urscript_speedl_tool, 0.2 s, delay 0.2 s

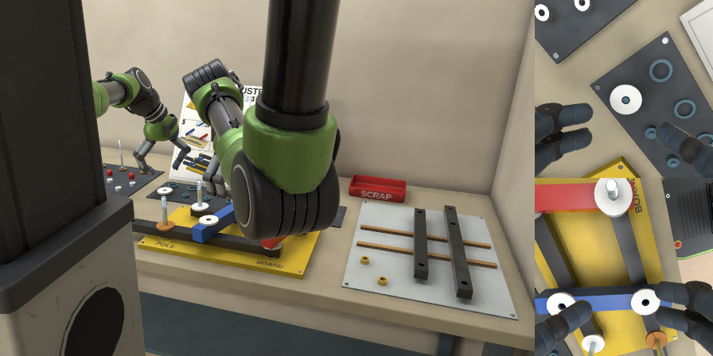R -64 367 824, -1 100 -3, -48 -3 -88, 50, tips 0 -34 131, 12 33 133, -12 33 132. L -268 428 1094, -2 100 -3, 84 4 54, 51, tips 0 35 131, 12 -33 133, -12 -33 132. Base. Camera 496, 1 38 93, 100 -2 0

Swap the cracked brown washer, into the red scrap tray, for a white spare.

speedl(in_tool([-0.209, 0.049, 0.009, -0.02, 0.02, -0.30]), a=5) # right
rq_move(152) # right
set_thumb([0.000, 0.000, 0.000]) # right
set_index([0.000, 0.000, 0.000]) # right
set_middle([0.000, 0.000, 0.000]) # right
speedl(in_tool([0.000, 0.000, 0.000, 0.00, 0.00, 0.00]), a=5) # left
rq_move(152) # left
set_thumb([0.000, 0.000, 0.000]) # left
set_index([0.000, 0.000, 0.000]) # left
set_middle([0.000, 0.000, 0.000]) # left
set_base([0.000, 0.000, 0.00])
